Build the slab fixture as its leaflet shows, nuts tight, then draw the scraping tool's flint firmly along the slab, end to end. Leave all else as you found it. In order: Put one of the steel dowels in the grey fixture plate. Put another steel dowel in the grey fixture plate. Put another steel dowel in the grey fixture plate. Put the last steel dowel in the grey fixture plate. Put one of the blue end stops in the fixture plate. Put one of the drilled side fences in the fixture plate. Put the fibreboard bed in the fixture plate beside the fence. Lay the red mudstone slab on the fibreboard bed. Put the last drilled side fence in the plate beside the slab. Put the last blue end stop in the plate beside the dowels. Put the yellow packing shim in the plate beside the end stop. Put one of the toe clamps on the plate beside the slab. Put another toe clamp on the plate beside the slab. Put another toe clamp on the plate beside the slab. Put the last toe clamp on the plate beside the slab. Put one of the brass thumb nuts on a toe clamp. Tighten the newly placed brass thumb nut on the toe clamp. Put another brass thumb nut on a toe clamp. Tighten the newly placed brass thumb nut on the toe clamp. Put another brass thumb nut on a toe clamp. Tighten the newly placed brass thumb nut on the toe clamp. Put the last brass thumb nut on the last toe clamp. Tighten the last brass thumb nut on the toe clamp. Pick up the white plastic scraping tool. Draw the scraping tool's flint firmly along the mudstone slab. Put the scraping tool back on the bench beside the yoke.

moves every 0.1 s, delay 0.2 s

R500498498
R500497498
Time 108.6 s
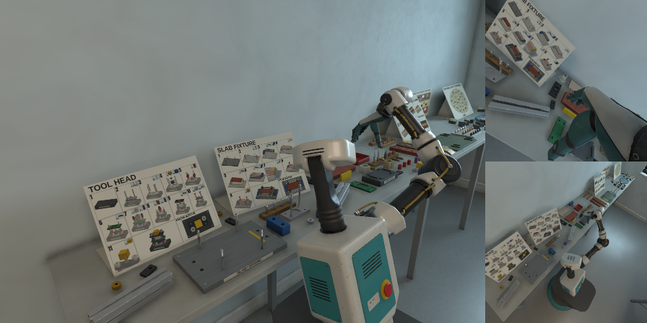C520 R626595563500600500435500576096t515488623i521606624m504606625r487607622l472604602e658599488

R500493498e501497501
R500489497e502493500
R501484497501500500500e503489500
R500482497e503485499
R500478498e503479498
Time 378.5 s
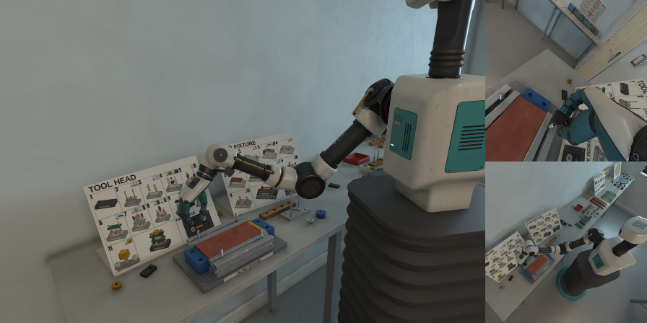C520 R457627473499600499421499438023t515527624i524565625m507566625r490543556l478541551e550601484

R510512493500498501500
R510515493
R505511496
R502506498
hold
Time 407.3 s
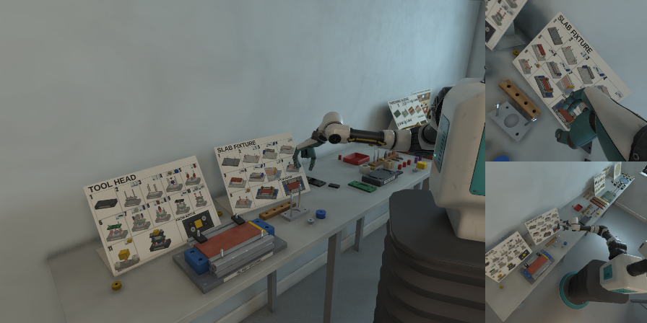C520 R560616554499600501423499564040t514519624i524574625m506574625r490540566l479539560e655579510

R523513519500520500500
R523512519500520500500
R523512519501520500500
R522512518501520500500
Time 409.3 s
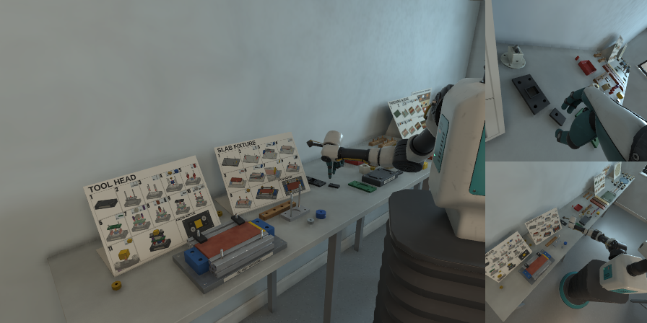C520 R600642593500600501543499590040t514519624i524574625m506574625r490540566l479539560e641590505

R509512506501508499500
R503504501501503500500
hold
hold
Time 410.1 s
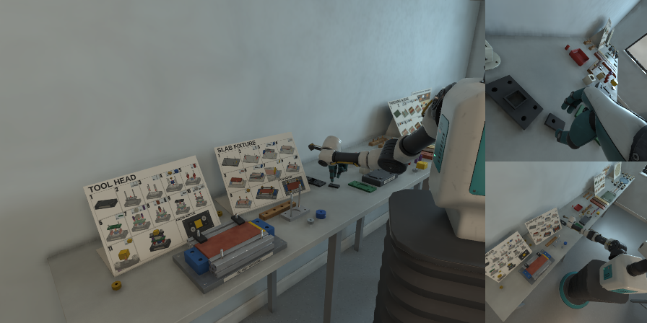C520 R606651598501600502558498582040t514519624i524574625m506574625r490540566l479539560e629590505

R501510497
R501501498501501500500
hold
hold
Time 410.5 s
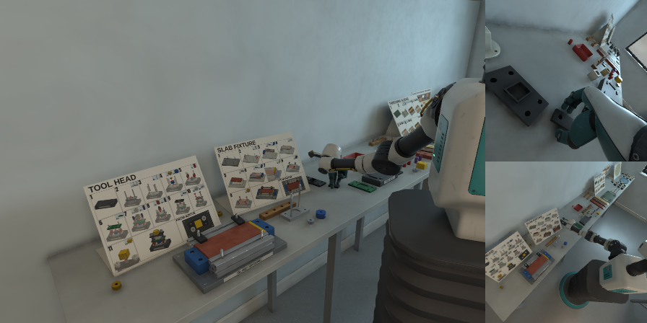C520 R606658598501600502558498581040t514519624i524574625m506574625r490540566l479539560e624591504

R500498498
hold
hold
Rt501505500i500496500m500495500
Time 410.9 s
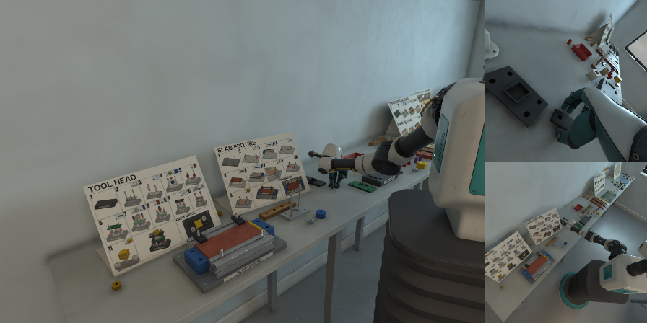C520 R606658598501600502559498581040t514519624i524574625m506574625r490540566l479539560e623591504

hold
Rt500505500i500496500m500495500
Rt500504500i500496500m500495500
Rt500504500i500496500m500495500
Ri500496500m500495500
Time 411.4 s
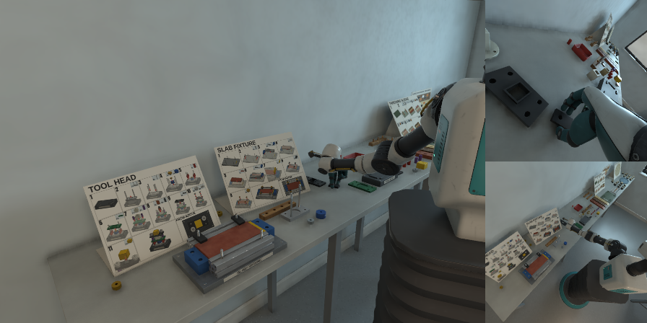C520 R606658598501600502559498581030t515524624i524570625m506569625r490540566l479539560e623591504

Rt500499500i500496500m500500499
Ri500496500m500500499
Rt500504499i499500500m500497499
Rt501510498i499499499m500494499r500500498l500501498
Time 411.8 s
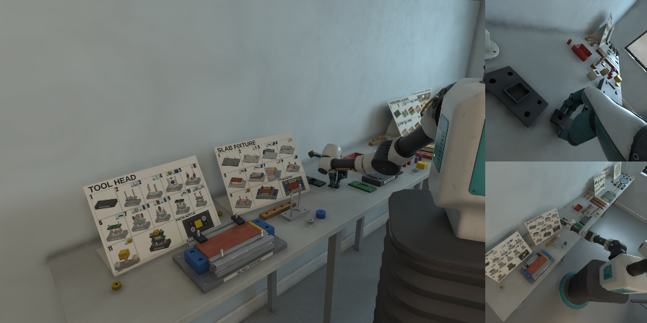C520 R606658598501600502559498581026t515525624i524566625m506566626r490540566l479539560e623591504

Rt501515497i499497499m500493498r500500497l501500497
Ri499495499m500493498l501500497
Rr500500497l501500497
Rr500500497
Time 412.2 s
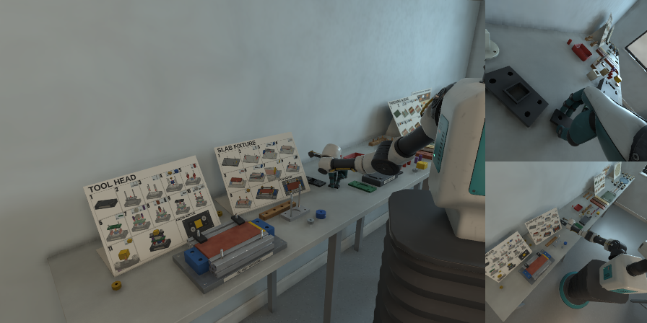C520 R606658598501600502559498581024t515527624i524566625m506565625r490540564l479539558e623591504

Rl500500498
R501495498r500500497l500500498
R501480498
R501463499r500501497l500501498
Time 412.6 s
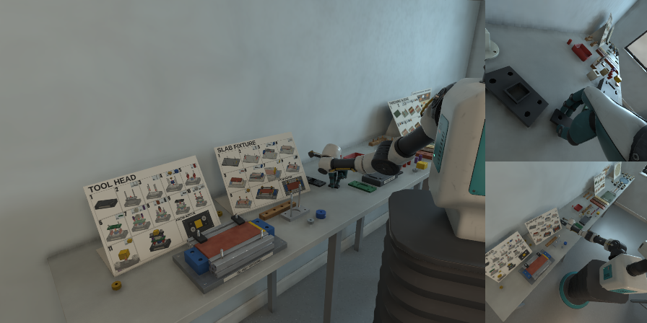C520 R606658598501600502559498581023t515527624i523566625m506565626r490540561l479539555e623591504

R500447499
R499440498
R497437495499497500500t500512497m500492497r499501498l500501498
R493442490499494500500
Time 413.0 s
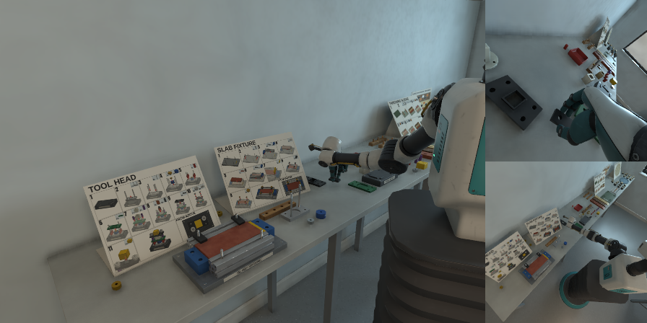C520 R606644598501600503559497581023t515527624i523566625m506566626r491541558l479540553e634589507

R485459482499488500500
R478477475500483500500r500502499l500501499
R475491471500480500500
R474496470499480500500
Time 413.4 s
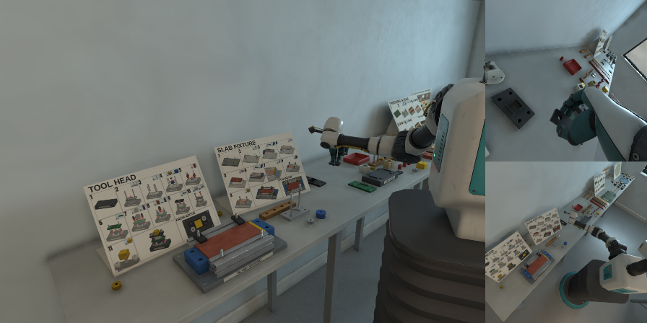C520 R603626595501600502552497585023t515527624i523566625m507565626r490542556l478541551e643583510

R474498469499480500500
R475498470499480500500
R474498470500479500500
R475498471499480501500
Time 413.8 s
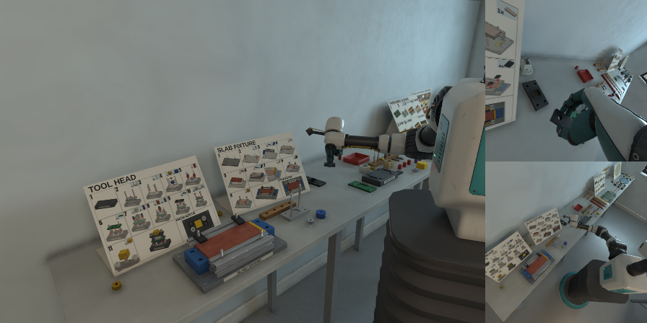C520 R594625583501600502528497596023t515527624i523566625m507565626r490543555l478542550e653581509

R474498471499480501500
R475498471499480500500
R474498470500480500500
R474498471500480500500
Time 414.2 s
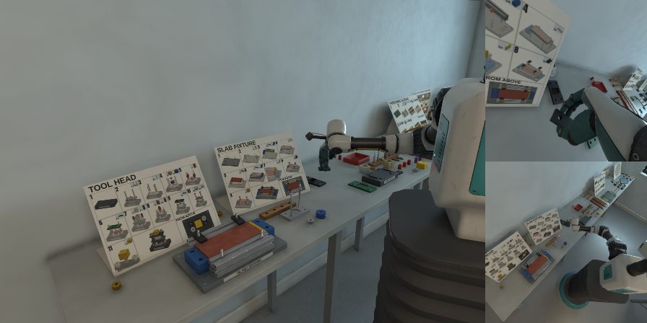C520 R585625571500600502500498600023t515527624i523566625m507565626r490543555l478542550e658580508

R474499471500480501500
R474499471500480501500
R474499470500480500500
R474498471500480500500
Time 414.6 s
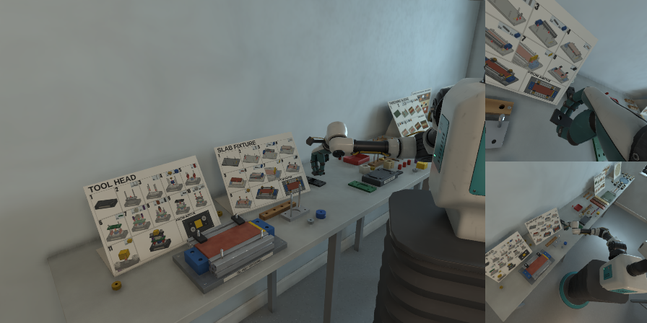C520 R575624560499600502473498596023t515527624i523566625m507565626r490543555l478542550e658584506

R474498471499480500500
R474498471499480500500
R474498471500480500500
R474499471500480501500
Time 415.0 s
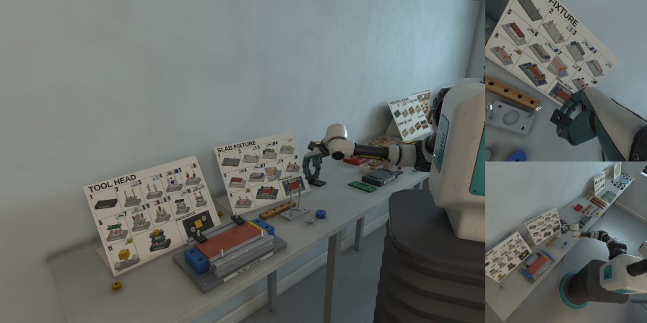C520 R565625546499600501445498583023t515527624i523566625m507565626r490543555l478542550e654593499

R474499471500480501500
R474499470499480500500
R474498470500480500500
R475498471500480500500
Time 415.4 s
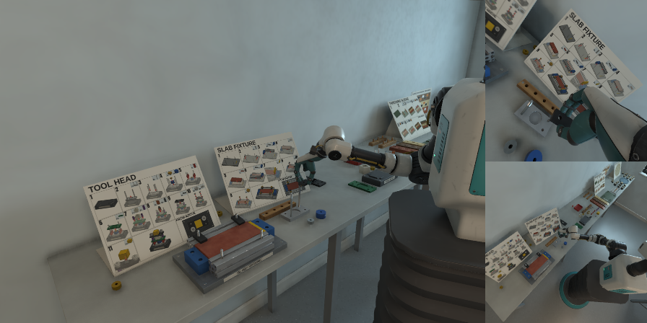C520 R557625536498600501426498568023t515527624i523566625m507565626r490543555l478542550e649599494

R475498471500480500500t499511497i500495498m499491496
R474498471500480500500
R474499471499480500500
R475499471499480500500t500512497i500497499m500493497
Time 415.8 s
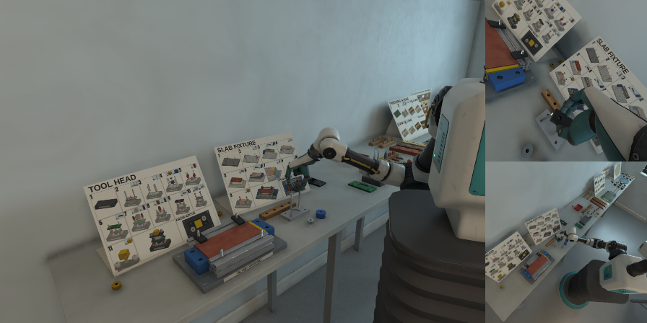C520 R547625524498600501411498545023t515527624i523566625m506565625r490543555l478542550e639606487

R475498471500480500500
R475498470500481501500
R474498470500480501500
R475498470500480500500
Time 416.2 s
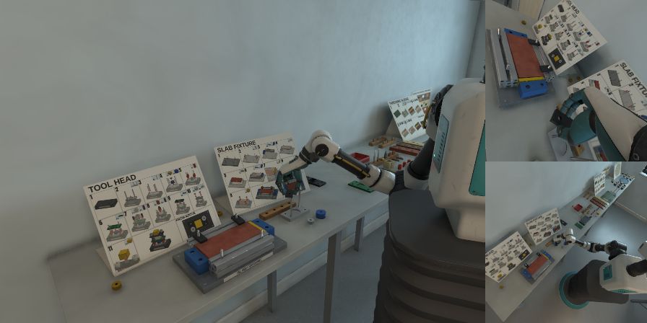C520 R538625513499600500402499519024t515526624i524565625m506565625r490543555l478542550e628610479

R475498471500480500500
R475498471499480500500
R475498471499480500500
R475498470500480500500
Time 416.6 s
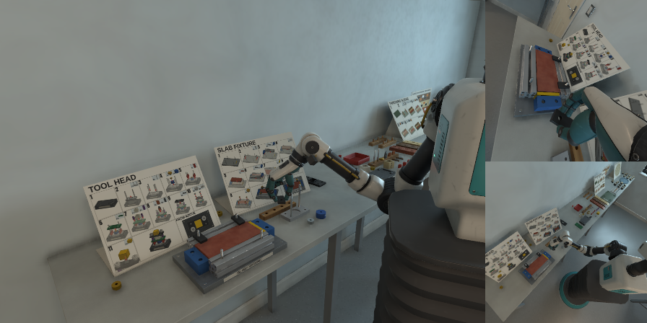C520 R528625501498600499400498492024t515526624i524565625m506565625r490543555l478542550e615612471

R476498470500480500500
R476498470500480501500
R475497471500481501500
R476499471500481500500
